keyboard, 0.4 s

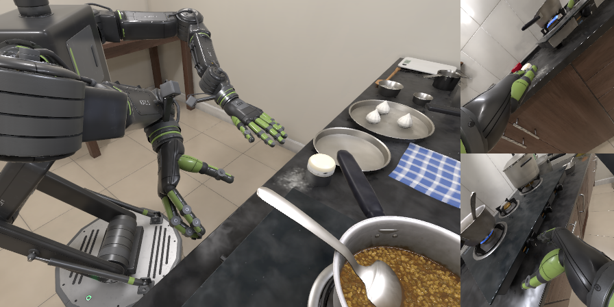R -24 364 331, 83 48 -29, -43 19 -88, 96, tips 15 -11 123, 21 105 125, 4 105 125, -13 105 122, -27 102 104. L 69 451 622, 32 91 -27, -60 42 68, 28, tips 55 -104 75, 27 -141 101, 5 -153 102, -17 -145 97, -39 -121 88. Camera 458, 1 61 79, 100 -1 0

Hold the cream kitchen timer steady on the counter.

R> d23 r17 w23 i24 e14 j2 x4 index 0 -2 0 middle 0 -2 1 ring -1 -1 0 little 0 0 1
